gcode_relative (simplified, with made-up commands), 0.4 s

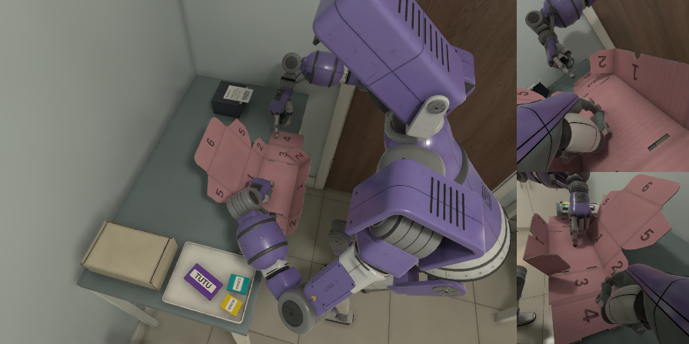R 398 -307 776, -39 11 -91, 53 84 -12, 0, tips 33 78 94, 29 110 121, 5 40 64, -10 38 59. L 394 5 733, 0 -10 -99, -2 99 -10, 0, tips 33 -78 95, 29 -110 121, 6 -40 64, -10 -37 58. Base. Camera 236 501 1670, 18 -53 -83, -95 -32 -1

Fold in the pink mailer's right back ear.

T1 G91 G1 X53.8 Y6.4 Z-0.8 A-2.5 B12.6 C-8.3 S0.0
